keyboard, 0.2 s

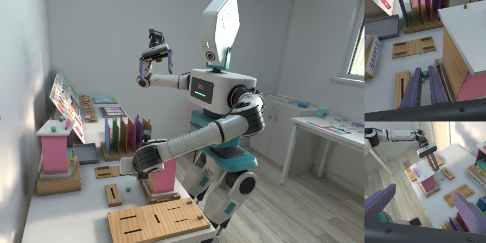R -110 127 1142, 11 64 -76, -92 35 16, 128. L -131 443 796, -27 60 76, 94 0 33, 16. Base. Camera 1305, 3 29 96, 100 -9 0

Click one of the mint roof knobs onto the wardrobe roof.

L> a4 r45 w9 q2 x16
